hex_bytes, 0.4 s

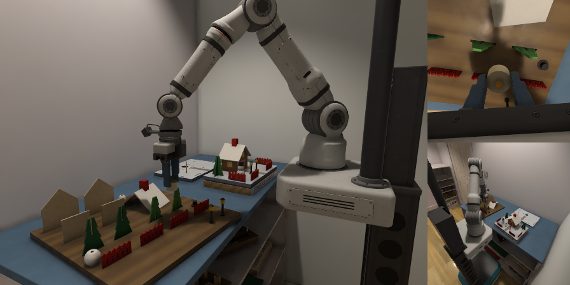R -128 252 772, 0 100 -1, 38 1 93, 34. Base. Camera 387, 0 17 98, 100 0 0

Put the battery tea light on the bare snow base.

A5BD147FD7F780B854BB1800800800
